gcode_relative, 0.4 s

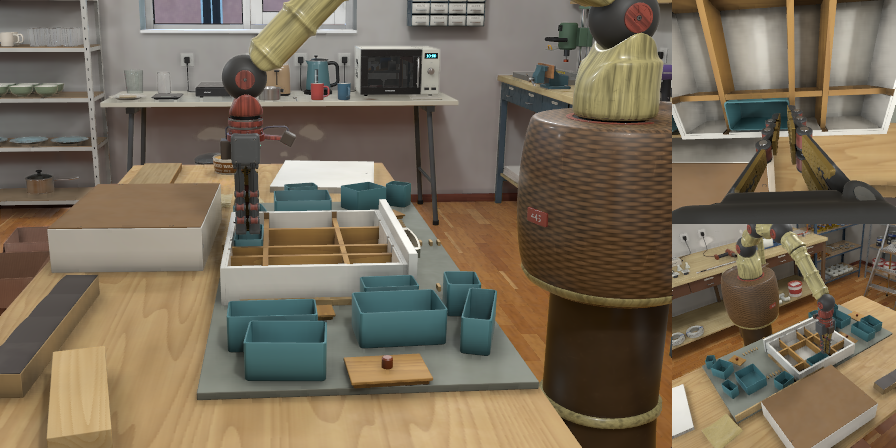R 729 -204 109, 0 -2 -100, 32 95 -2, 11. Base. Camera 1140 1201 509, -38 -89 -27, -92 39 0

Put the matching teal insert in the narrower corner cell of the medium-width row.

G91 G1 X-23.3 Y-82.2 Z13.5 A0.5 B-0.2 C3.1 S15.4
